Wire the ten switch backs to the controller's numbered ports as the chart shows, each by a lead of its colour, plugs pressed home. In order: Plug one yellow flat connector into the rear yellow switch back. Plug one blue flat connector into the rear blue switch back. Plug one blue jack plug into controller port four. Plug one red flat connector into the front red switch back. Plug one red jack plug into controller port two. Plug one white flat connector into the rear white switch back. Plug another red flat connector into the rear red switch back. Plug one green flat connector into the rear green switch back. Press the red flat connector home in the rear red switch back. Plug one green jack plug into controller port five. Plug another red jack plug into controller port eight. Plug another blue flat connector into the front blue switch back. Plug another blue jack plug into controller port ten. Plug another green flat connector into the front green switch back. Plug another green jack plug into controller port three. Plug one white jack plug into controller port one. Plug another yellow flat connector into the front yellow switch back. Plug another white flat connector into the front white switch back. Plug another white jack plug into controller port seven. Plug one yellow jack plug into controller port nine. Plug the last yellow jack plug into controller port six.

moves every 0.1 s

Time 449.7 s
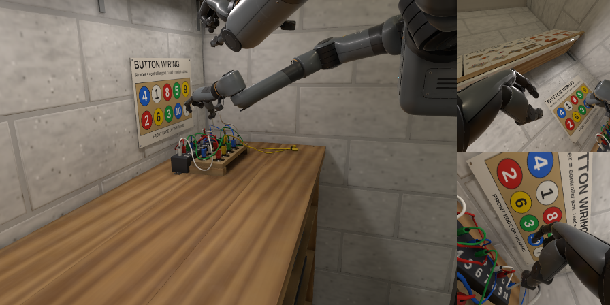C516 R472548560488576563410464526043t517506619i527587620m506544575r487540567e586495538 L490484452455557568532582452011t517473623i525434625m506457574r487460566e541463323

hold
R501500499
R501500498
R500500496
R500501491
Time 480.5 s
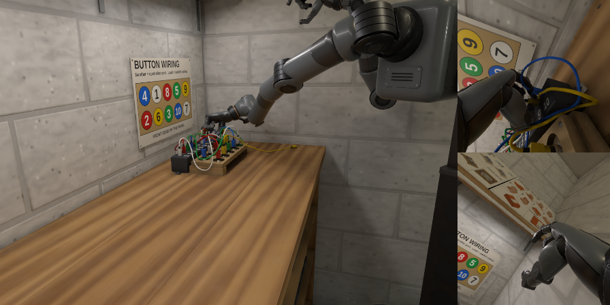C516 R563456572424556533448417522043t517506619i527587620m506544575r487540567e643532555 L477577581456580459588529462000t511463607i525444611m506455563r486457556e546512511

L503512501500501500500
hold
L503512501
hold
L504509502
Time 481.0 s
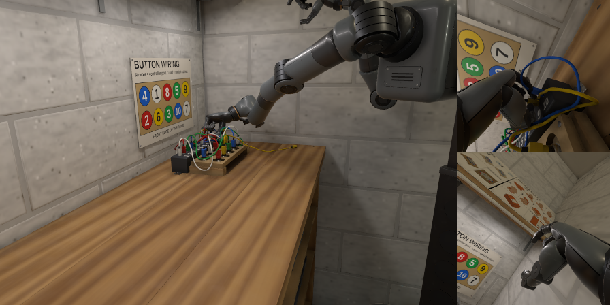C516 R563456572424556533448417522043t517506619i527587620m506544575r487540567e643532555 L477577582455579459587530462000t511463607i525444611m506455563r486457556e546512511

L503505502499500497500
L503502502
L503499502499501497500
hold
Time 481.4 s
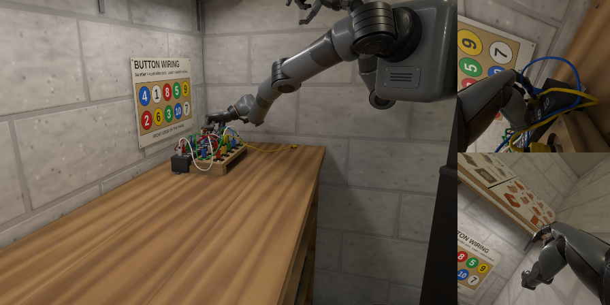C516 R562457573425557533448418522043t517506619i527587620m506544575r487540567e643532555 L477577582457580458588528462000t511463608i525444611m506455563r486457556e544511510

Lt508486492i499518488
hold
hold
L501499500500500500500
hold
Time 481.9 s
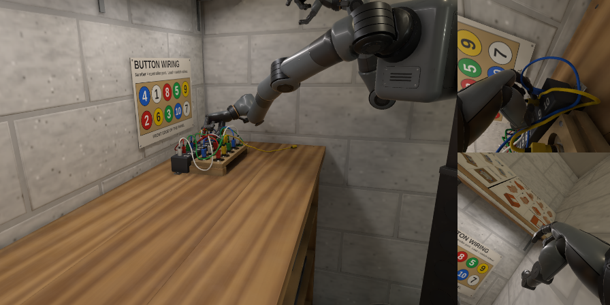C516 R562457573425557533448418522043t517506619i527587620m506544575r487540567e643532555 L477577582457580458588527461000t511463608i525444611m506455563r486457556e544511510

hold
hold
L501499500500500500500
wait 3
Lt508486493i499517489
Lt505495501i500506498m500501503r500501503
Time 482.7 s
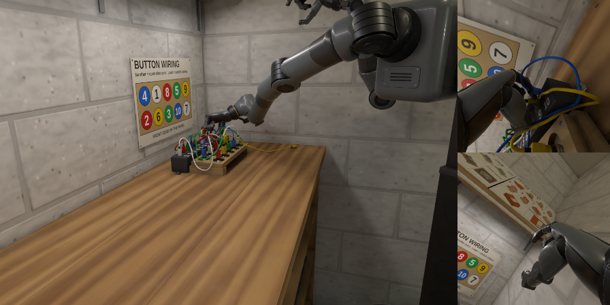C516 R562457573425557533448418522043t517506619i527587620m506544575r487540567e643532555 L477577581457579457588527461000t512464608i525444611m506455563r486457556e544511510

Lt502512508i501485507m500500506r500503506
Lt500527510i502472509m500501510r500503507
Lt503530508i503469507m500501508r500502507
Lt503528504i502482502m500500506r500499506
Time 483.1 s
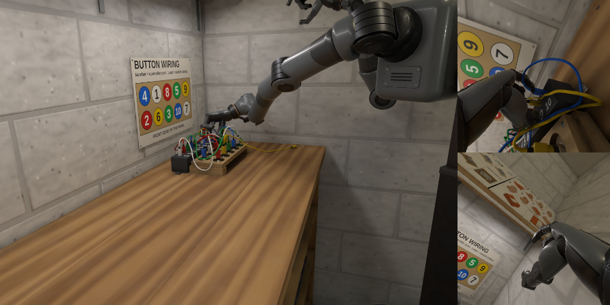C516 R562457573424557533448418522043t517506619i527587620m506544575r487540567e644532555 L477576582456579458588527461025t512480617i527419620m506457573r487461564e544511511

Lt505524502i500494500m500499504r500499503
Lt507523500m500499503
Lt509521500i500501500
L501509498t511519499
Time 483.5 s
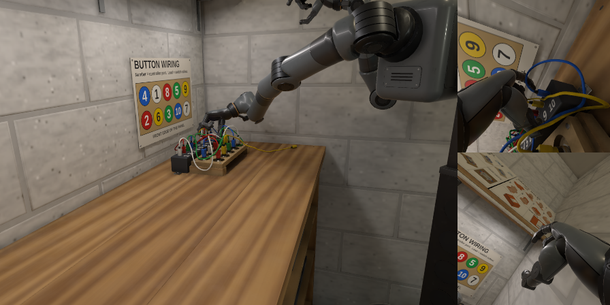C516 R562457573424557533448417522043t517506619i527587620m506544575r487540567e643532555 L476574582457579457588527461041t512493619i527413620m506456576r487460567e544510511

L502510499t511517499
L504509500501500499500t511517499
L507508503t511516499m500500499
R499500502 L506504505t511516499
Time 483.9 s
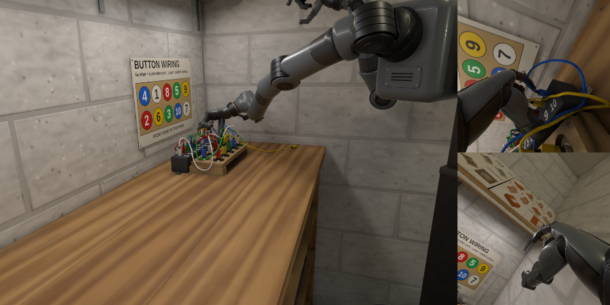C516 R562457572424557533448418522043t517506619i527587620m506544575r487540567e643532555 L477574582458580457588526461045t515496619i527414620m506456576r487460567e543510511

L506500506t511515499
L504490506501500501500t505507499
L504484506t500500499
L504482504t498495499
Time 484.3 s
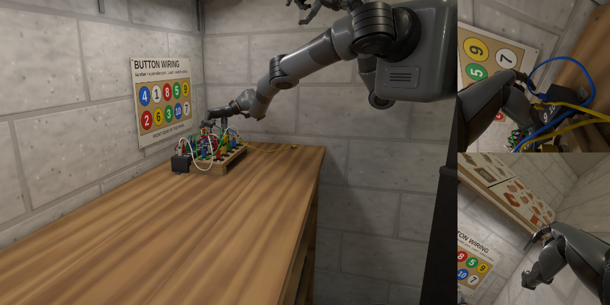C516 R562457573425557533448418522043t517506619i527587620m506544575r487540567e643532555 L479571585458580458588526461058t525509618i527414620m506456575r487460567e543508511

L503481504t495496500
L502481503t495497500
L502481504t495498500
L502479503t495498499
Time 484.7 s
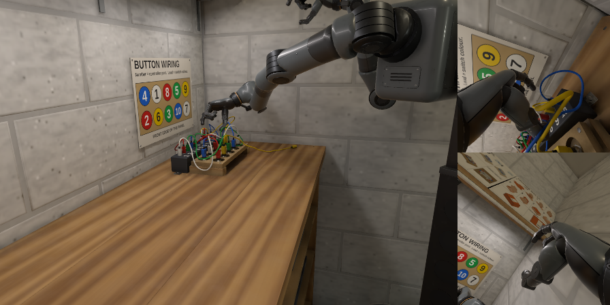C516 R562457573425557533448418522043t517506619i527587620m506544575r487540567e643532555 L480563586457580458588527461052t520504618i527414620m506456575r487460567e540504510

R500500499 L503477502t496499499
L504476500t498495501
L505477500t500493502e491485497
L504479499t501493502
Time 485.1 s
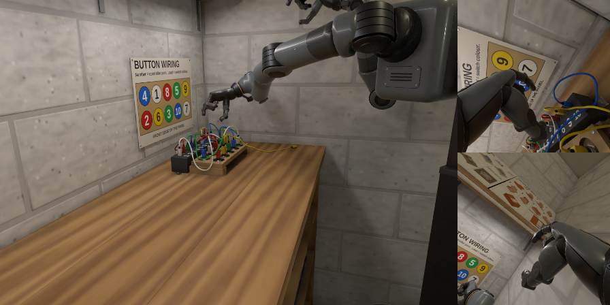C516 R562457573424557533448418522043t517506619i527587620m506544575r487540567e643532555 L481554587457580459588527461048t516500618i527414620m506456575r487460567e536499509

L504482499
L503487499t500498500
L502492499
L501496499
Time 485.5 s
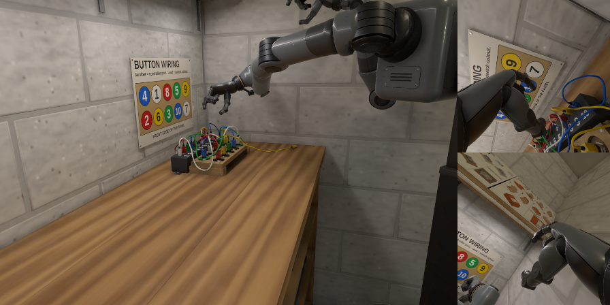C516 R562457573424557533448418522043t517506619i527587620m506544575r487540567e643532555 L483547586457580458588527461042t517494619i527414620m506456575r487460567e534495507

hold
L500500500
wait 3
L501500500
hold
hold
L501500500i500500499
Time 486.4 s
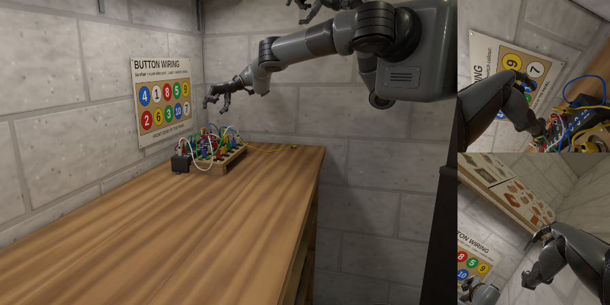C516 R562457573424557533448418522043t517506619i527587620m506544575r487540567e643532555 L483547586457580458588527461042t517494619i527414620m506456575r487460567e534495507

L506498500501501499500t501494492i500506492
L512495499503503497500t500488489i499511489
L522491498505505495500t500489490i499511491
L534489496507507492500t500490495i499510496
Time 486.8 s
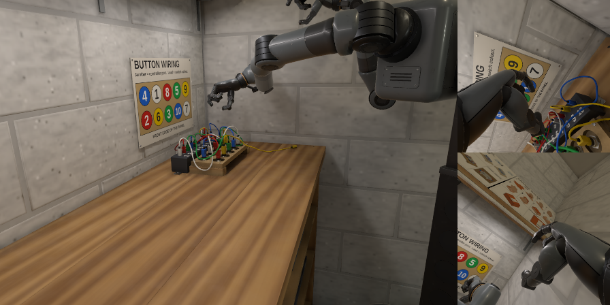C516 R562457573424557533448418522043t517506619i527587620m506544575r487540567e643532555 L489545587459584464587525458026t517483609i527425610m506456575r487460567e530494503

L545489495510509489500t500491498i499509499e480492474
L553491495512509487500t500490500i499505500e483495475
L557496496512509486500i500505500e487500477
L557501496512508485500t500503500i500502500m500500499e490505478
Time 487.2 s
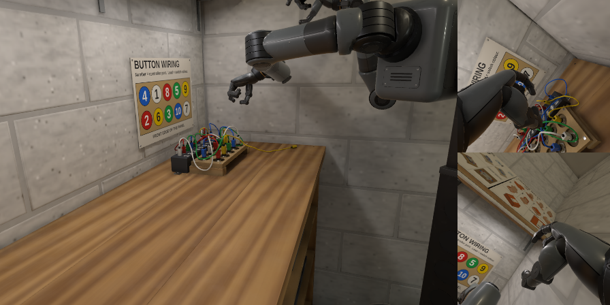C516 R562457573424557533448418522043t517506619i527587620m506544575r487540567e643532555 L508541585469593481585519451013t517474608i526432609m506456575r487460567e522492492

L557506496513507483500t500501499i499506498m500500497r500500498e492508480
L557511496514507482500t500501500i500502500m500500499r500500499
L554517496513506481500t500497500m500500501r500500501
L551522496513505481500t500499499i500501500m500500501r500500501
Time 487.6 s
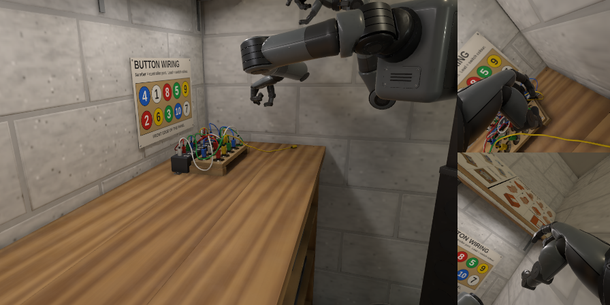C516 R562457573424557533448418522043t517506619i527587620m506544575r487540567e643532555 L536546584495600505582507444010t517474608i525437609m506456574r487460566e520497484

L546530496514504480500t501494498i500506498m500500498r500500498
L541537497513504480500t500499500i500501500m500500501r500499500
L533543497512503481500t500496499i500502499m500500499r500500499e504527480
L527546498510502483500t499501501i500496501m500500501r500500501
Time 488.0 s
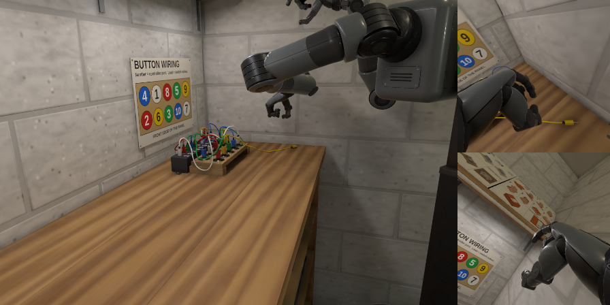C516 R562457573424557533448418522043t517506619i527587620m506544575r487540567e643532555 L555560583524594523580495440005t518470607i525439608m506456574r487459566e520509476

L522546498508502488500m500500501
L518543498505501492500r500500501
L515536499503500496500
L512528500e509515501
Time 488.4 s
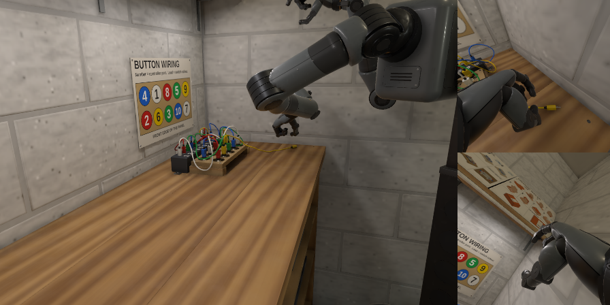C516 R562457573425557533448418522043t517506619i527587620m506544575r487540567e643532555 L562576583536588530578489438008t517471607i525437608m506456575r487460566e525521472

L508519499
L504512499
L502506499
hold
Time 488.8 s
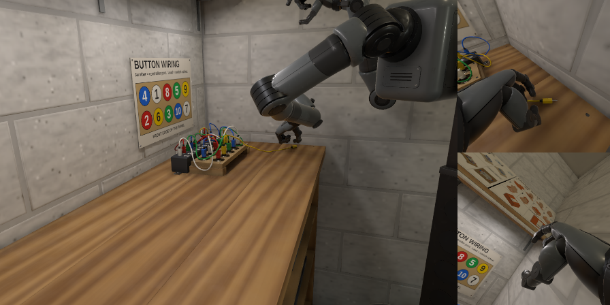C516 R562457573424557533448418522043t517506619i527587620m506544575r487540567e643532555 L565583582536588531578490438008t517471607i525436609m506456575r487460567e527523472

hold
L501502503500503500500
L502504507500505500500
L504507512500509500500
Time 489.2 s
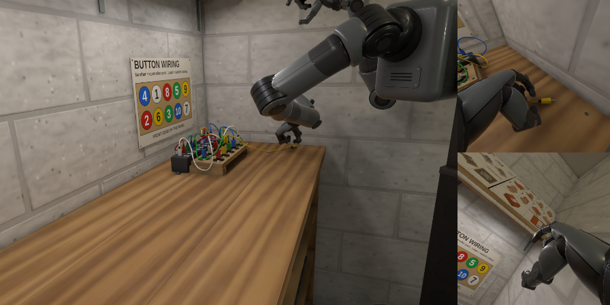C516 R562457573424557533448418522043t517506619i527587620m506544575r487540567e643532555 L566584584537588530575490435008t517471607i525436609m506456575r487460567e527523473

L505510515500512499500
L505511514500511499500
L504511511500509500500
L502510506
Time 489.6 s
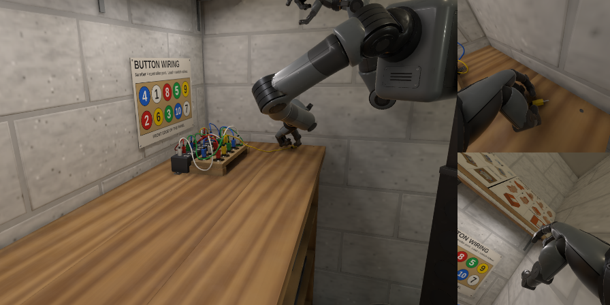C516 R562457573425557533448418522043t517506619i527587620m506544575r487540567e643532555 L568589589542588523564489424008t517471607i525436609m506456575r487460567e529523479

L501509502500502500500
L500507500
L500505500
hold
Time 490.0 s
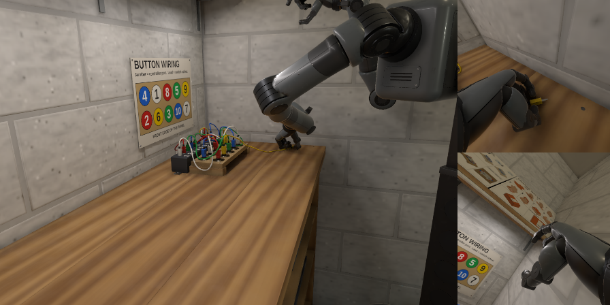C516 R562457573425557533448418522043t517506619i527587620m506544575r487540567e643532555 L569592590542588522563489423008t517471607i525436609m506456575r487460567e530524479

hold
hold
Lt500498501i500502501
Lt500495500i499504500
Li499505500
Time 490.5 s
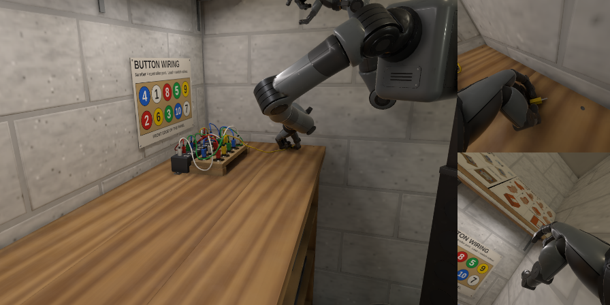C516 R562457573424557533448418522043t517506619i527587620m506544575r487540567e643532555 L569592590542588522563489423005t517469607i525438609m506456575r487460567e530524479

Lt500497500i500505500
Lt500503500i500502500
Lt501498499i500505498m500500499r500500499
Lm500500497r500500498
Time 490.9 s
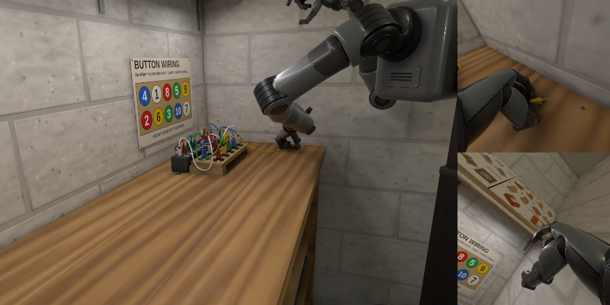C516 R562457573424557533448418522043t517506619i527587620m506544575r487540567e643532555 L569592590542588522563489423002t518468607i525442609m506456575r487460566e530524479

L500502500t500496499r500500497
L500503500m500500497
Lr500500498
hold
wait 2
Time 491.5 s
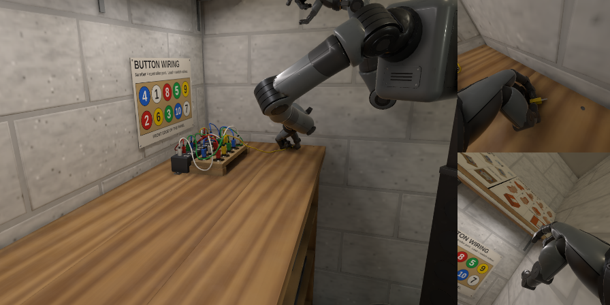C516 R562457573424557533448418522043t517506619i527587620m506544575r487540567e643532555 L569592590542588522563489423001t518467606i525443609m506456571r487459563e530524479

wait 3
L500500500
L499496500
L498487499e493491500
L497478499500500501500t501496499i500503498m500500499e490485500
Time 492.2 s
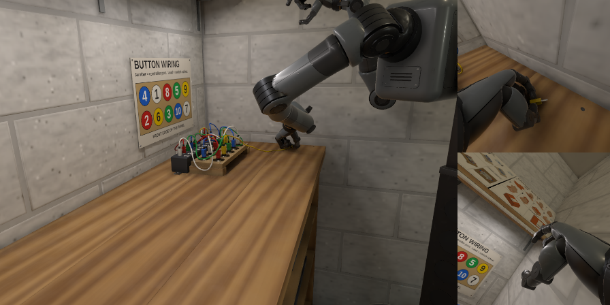C516 R562457573425557533448418522043t517506619i527587620m506544575r487540567e643532555 L568590590542588522563489423001t517467607i525444608m506456571r487460563e529523479

L492468497499499502500i500504498m500500498r500499498
L487460495498499502500t501495499i500505498m500500497
L481454493497498503500t501494498m500500497r500500497
L475449491496498504500i499506497m500500497r500500497e482463493
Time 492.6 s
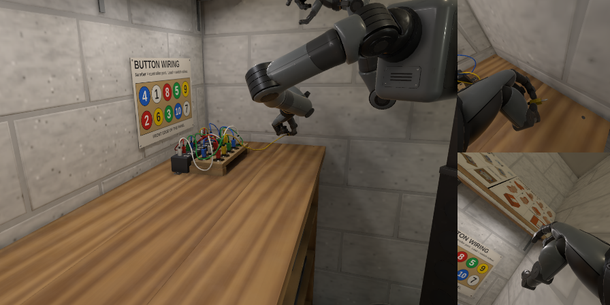C516 R562457573424557533448418522043t517506619i527587620m506544575r487540567e643532555 L563574588539590521565490424000t517466607i525444609m506456568r487459561e523513477

L472448490495498505500t501493497i499507496r500499498e483460492
L471451489495498505500t501492497i499508496e487463492
L467459488494497507500e490468490
L461468486493495509500t502491496i499509495e492471489
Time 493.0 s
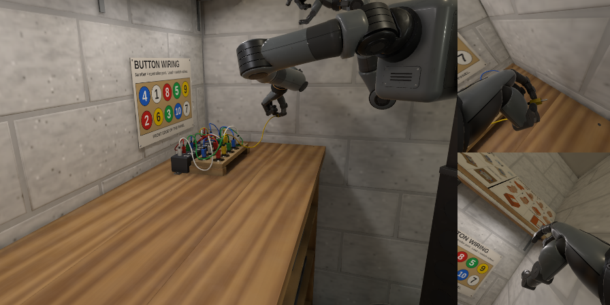C516 R562457573424557533448418522043t517506619i527587620m506544575r487540567e643532555 L549554583530594516568490428000t516466607i525444609m506456566r487458559e516497473

L455480484492494512500t502490496
L450489482490493514500i499510494
R500500500 L448495481489493514500t502489495
L445496481489492514500t503489495i499511493
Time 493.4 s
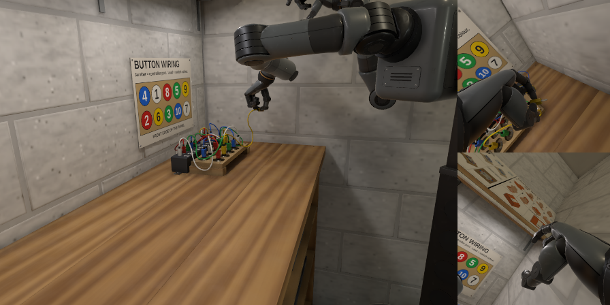C516 R562457573424557533448418522043t517506619i527587620m506544575r487540567e643532555 L528548575510599505576495436000t516466607i525444609m506456566r487458559e515490469

L446498481488492514500e499489499
L446498481487492515500m500499498r500500499e500490503
L446498481487492514500t503487494i499513492e500492504
L446498481488492514500t503486493i499513491r500499498
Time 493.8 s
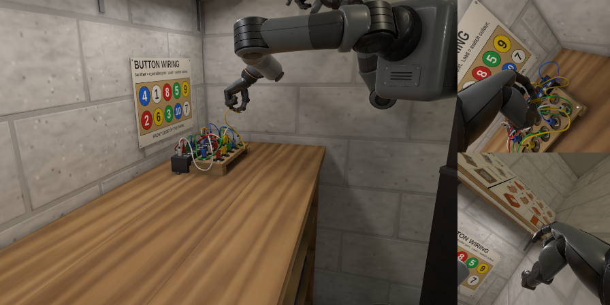C516 R562457573424557533448418522043t517506619i527587620m506544575r487540567e644532555 L503547566490599487584501446000t517466608i525444609m506455565r487458558e514485469

L446499481487493513500t502488494i499512492m500500499
L447501483487493512500t503487494i499513492
L452508485489494510500t503487493i499513491
L459514488492495508500
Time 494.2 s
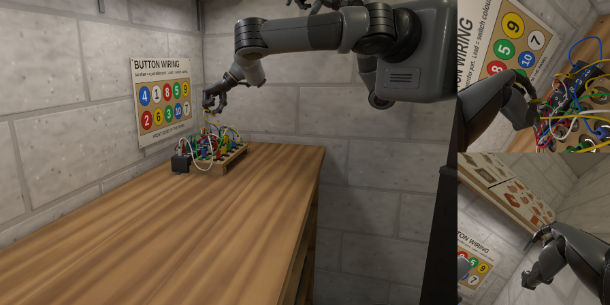C516 R562457573425557533448418522043t517506619i527587620m506544575r487540567e643532555 L480548558476592467589507454000t516466607i525444609m506455564r486457556e515486472

L467523492494497506500e503509512
L475530496497499504500
L482534498
L488534499
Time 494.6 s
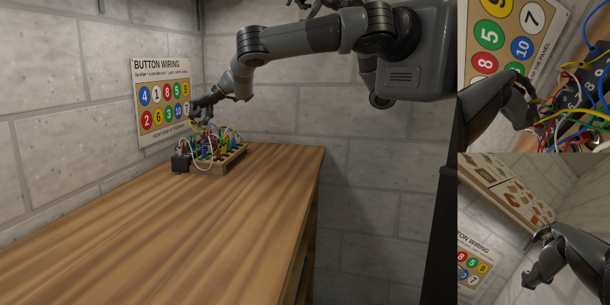C516 R562457573425557533448418522043t517506619i527587620m506544575r487540567e643532555 L468560555472588461590509457000t517465607i525444609m506455564r486457556e516492477

L493529500
L497522501
L500515500t502488494i499512492
L500511499500500500500t503487494i499513492
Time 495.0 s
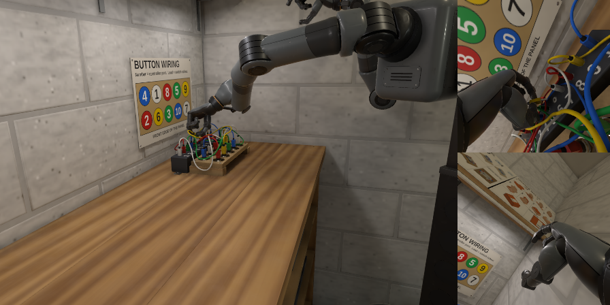C516 R562457573424557533448418522043t517506619i527587620m506544575r487540567e644532555 L466569556472588462589509456000t516465607i525444609m506455564r486457556e518497479

Lt503486494i499514491
hold
hold
hold
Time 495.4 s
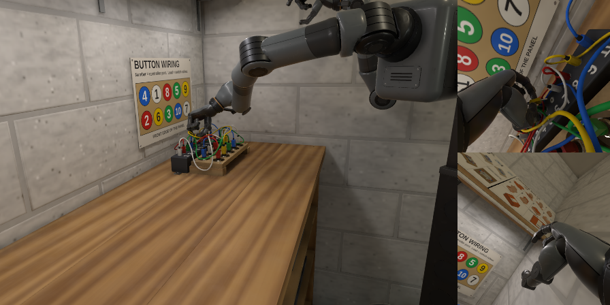C516 R562457573424557533448418522043t517506619i527587620m506544575r487540567e644532555 L466570556472588462589509456000t517465607i525444609m506455564r486457556e518497480

L500505499495499504500
L501507501490499509500
L503508503487499511500
L503507503488499510500
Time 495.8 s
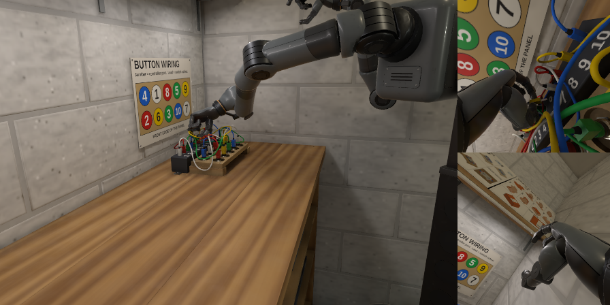C516 R562457573424557533448418522043t517506619i527587620m506544575r487540567e643532555 L466571556465581453589513456000t516465607i525444610m506455564r486457556e521501486

L500506500493500506500
L498505498
L496505495e499499502
L496505496
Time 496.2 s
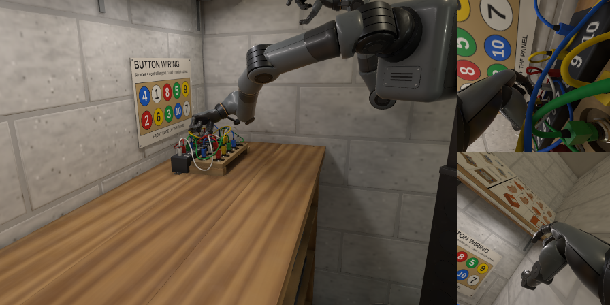C516 R562457573424557533448418522043t517506619i527587620m506544575r487540567e643532555 L466572557460574446588515455000t515465607i525444610m506455564r486457556e523502489

L497506497
L498507497
L500506498
L502506499
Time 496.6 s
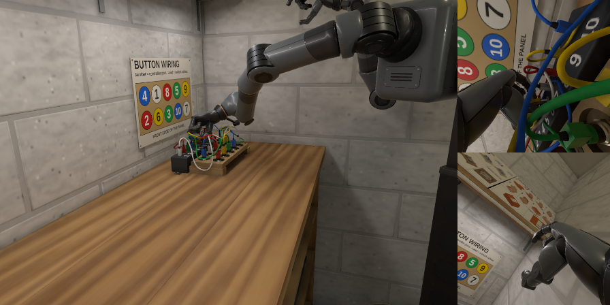C516 R562457573424557533448418522043t517506619i527587620m506544575r487540567e643532555 L465573556460574446588515455000t515465607i525444610m506455564r486457556e523502490

L503506500
L504505501
L504505503
L504504505502500498500
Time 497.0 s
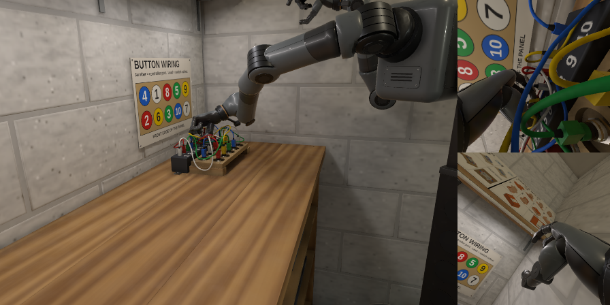C516 R562457573424557533448418522043t517506619i527587620m506544575r487540567e643532555 L466574557460574446588515455000t514464606i525444610m506455564r486457556e524503491

L503503505506500496500
R500500501 L503503505510500493500
L503502505513500490500
L503502503514500490500
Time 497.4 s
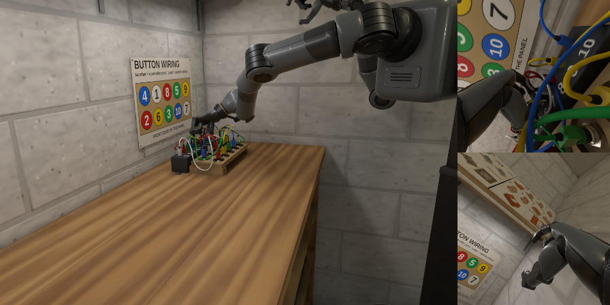C516 R562457573424557533448418522043t517506619i527587620m506544575r487540567e643532555 L468575559468584456590513458000t514464607i525444610m506455564r486457556e522502487

L502501502509501494500t504491496i499511493
Lt504494498i500508496m500500499
hold
hold
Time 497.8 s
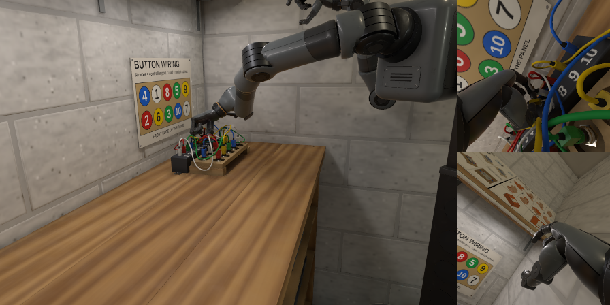C516 R562457573424557533448418522043t517506619i527587620m506544575r487540567e643532555 L468575560472589463590511458000t515465607i525444610m506455563r486457556e520501484

L500500500
hold
R499500499 L499500499
L498499499500499500500
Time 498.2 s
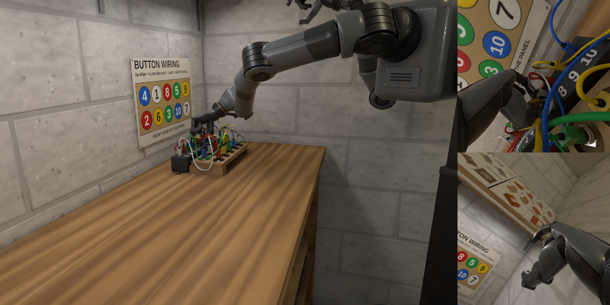C516 R562457573425557533448418522043t517506619i527587620m506544575r487540567e643532555 L468575560472589463590511458000t515465607i525444610m506455563r486457556e520501484

L495497498
L492496500
L491497504
L494498506
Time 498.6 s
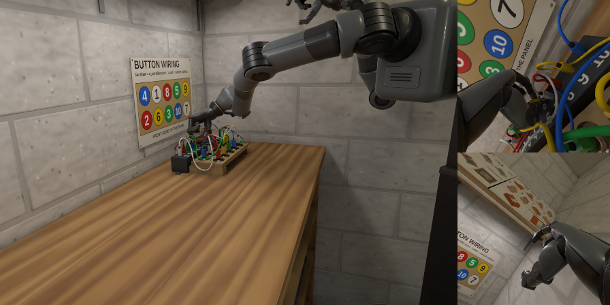C516 R562457573425557533448418522043t517506619i527587620m506544575r487540567e643532555 L465574560472589463590511459000t516465607i525444610m506455563r486457556e521501485

L499499505
L502498504
L503497503
L503496503
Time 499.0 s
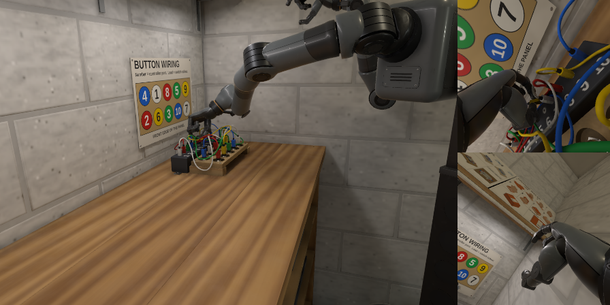C516 R562457573424557533448418522043t517506619i527587620m506544575r487540567e643532555 L466573562472589463590511459000t516465607i525444610m506455563r486457556e521501486

L504496504
L504497504
Lt502492497i499509495m500500501
R502500501 L503499500499500501500t502491496i499510494
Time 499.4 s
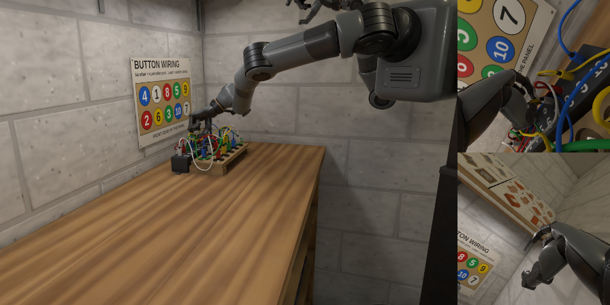C516 R562457573424557533448418522043t517506619i527587620m506544575r487540567e643532555 L466572563472589463590511459000t516465608i525444610m506455563r486457556e521501486

L503499495497500505500t503489495i499511493
L504499491495499509500t503488494i499512492
L503499488494498511500t503489495i499511493e501501501
L502499491495498509500t502493497i499508495m500500499e501499503
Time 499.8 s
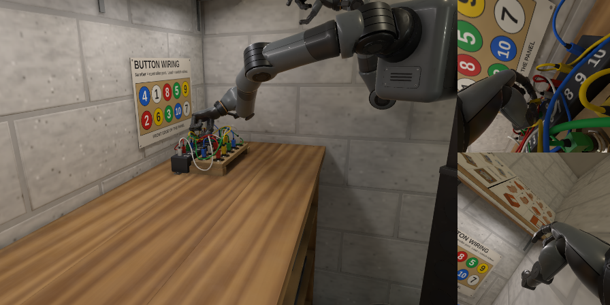C516 R562457573424557533448418522043t517506619i527587620m506544575r487540567e644532555 L467572560463582457589519459000t516465608i525444610m506455564r486457556e522501486

R499500499 L500499495
hold
hold
hold
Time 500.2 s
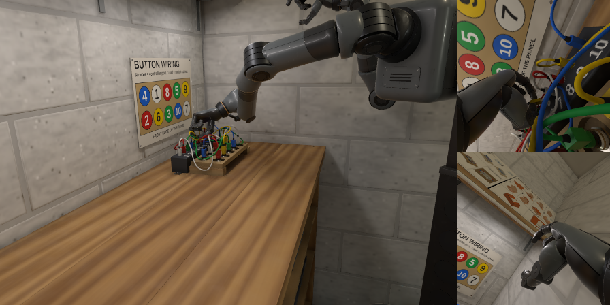C516 R562457573425557533448418522043t517506619i527587620m506544575r487540567e643532555 L467571558460580455589521459000t516465608i525444610m506455563r486457556e522501487

hold
hold
L500501499
hold
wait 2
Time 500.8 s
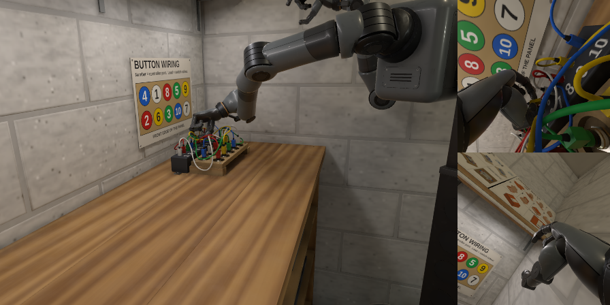C516 R562457573424557533448418522043t517506619i527587620m506544575r487540567e643532555 L467572558461580455589521459000t516465608i525444610m506455563r486457556e521501487

L500500499493502500500
L500501498488503499500
L498502498491502499500
L495503497
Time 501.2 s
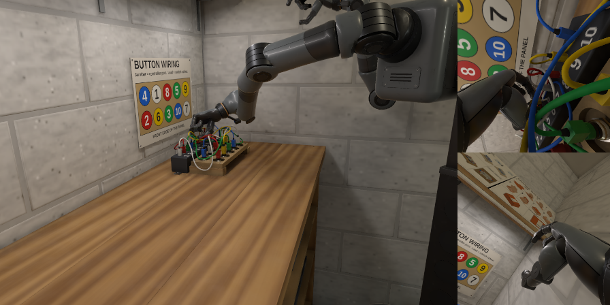C516 R562457573425557533448418522043t517506619i527587620m506544575r487540567e643532555 L467572557460575447588515455000t516465608i525444610m506455563r486457556e523501489

L496503497
L498503497t502491496i499510494m500500501
Lt502490495i499511493
Lt503488494i499512492
